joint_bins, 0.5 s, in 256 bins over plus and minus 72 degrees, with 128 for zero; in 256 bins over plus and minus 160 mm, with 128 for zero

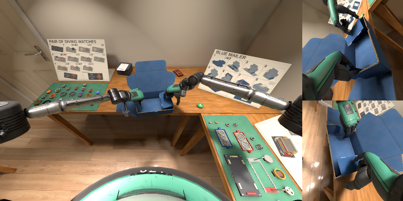R joints 67 46 -83 90 81 -48 -14, 509 -129 962, -4 -7 -100, 58 81 -8, 50, tips 15 4 125, 15 93 125, 7 43 74, -10 40 66, -22 39 60. L joints 64 44 -92 93 46 -20 -1, 535 80 929, 42 0 -91, -41 89 -19, 0, tips 15 -41 124, 17 -53 124, 6 -45 63, -10 -43 56, -22 -42 51. Torso joints 393. Base. Head 0 48. Camera 83 1 1449, 66 0 -75, 0 -100 0

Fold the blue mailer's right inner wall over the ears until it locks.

128 132 124 143 100 127 179 174 128 121 128 128 135 127 128 128 128 128 128 128 128 128 128 128 128 128 128 128 128 128 0 128 128 128 128 128 128 128 128 128 128 128 128 128 128 128 128 128 128 128 128 128
